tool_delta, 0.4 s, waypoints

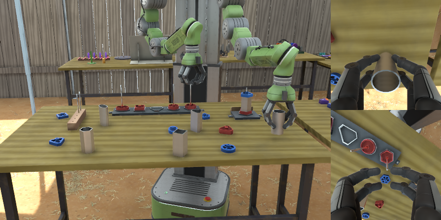R 119 344 1437, 1 100 -1, 84 0 54, 18, tips 18 -18 131, 18 17 131, -18 17 131, -18 -16 130. L 408 416 1096, 0 100 0, 100 0 -6, 24, tips 19 19 146, 18 -21 146, -18 -19 145, -18 19 145. Base. Camera 478, 0 31 95, 100 2 0

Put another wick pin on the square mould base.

R526434468501498500499t500500499i500500500m500500499r500500500 L558431462500500499485t499479491i500530486m500529487r500471487
